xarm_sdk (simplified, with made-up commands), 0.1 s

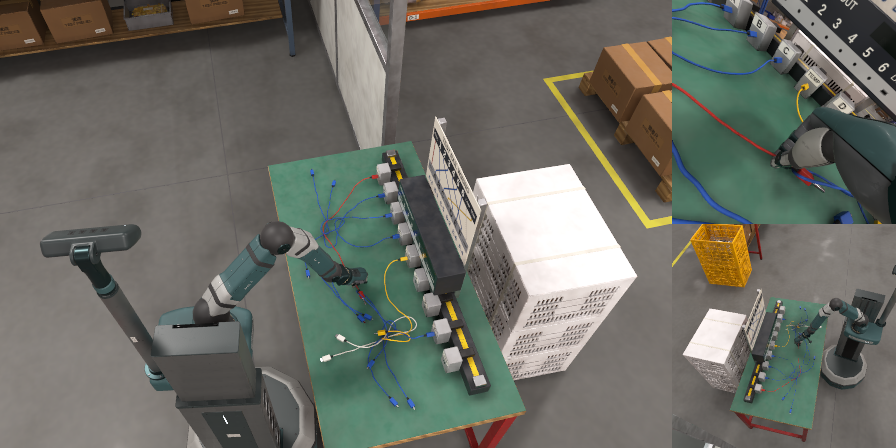R 315 -469 18, 7 5 -100, 34 -94 -2, 0, tips 15 41 126, 16 54 126, 6 44 74. Base. Camera -798 -381 1874, 60 -1 -80, -5 -100 -2
arm.set_servo_cartesian([315.3, -468.6, 18.3, -178.7, -4.8, 19.9])
arm.set_gripper_position(0)
arm.move_thumb(15.2, 41.4, 126.0)
arm.move_index(16.2, 53.7, 126.2)
arm.move_middle(6.1, 43.8, 74.0)
base.move(0.0, 0.0, 0.0)

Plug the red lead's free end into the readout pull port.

arm.set_gripper_position(5)
arm.move_thumb(16.2, 56.4, 121.0)
arm.move_index(19.2, 39.7, 121.2)
arm.move_middle(6.1, 43.7, 71.0)
